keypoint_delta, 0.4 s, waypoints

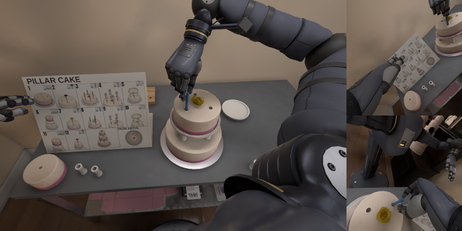R 38 299 344, 0 100 -4, -54 -3 -84, 10, tips 15 29 124, 15 65 126, 7 44 65, -10 42 58, -22 41 52. L -332 268 155, 2 100 8, -14 9 -99, 30, tips 55 -104 75, 26 -143 97, 4 -153 102, -18 -145 97, -40 -123 85. Base. Head -35 49. Camera 585, 0 75 66, 100 0 0

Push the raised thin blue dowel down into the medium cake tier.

R476413526509501500488501500t500495500i500505500m500499508r500499507l501497506 L621520548507502535526484536t500500500i500500500r500500500l500500500 B500500500
